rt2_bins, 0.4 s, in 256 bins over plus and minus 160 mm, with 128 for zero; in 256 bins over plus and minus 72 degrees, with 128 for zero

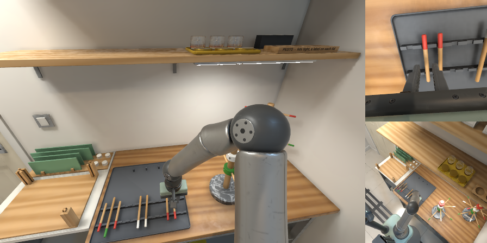R 426 115 67, 8 0 -100, 0 100 0, 23. Base. Head -9 30. Camera 22 137 724, 85 -13 -51, -15 -99 0

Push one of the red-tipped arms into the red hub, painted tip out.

0 129 129 126 128 128 128 203 128 128 128 128 128
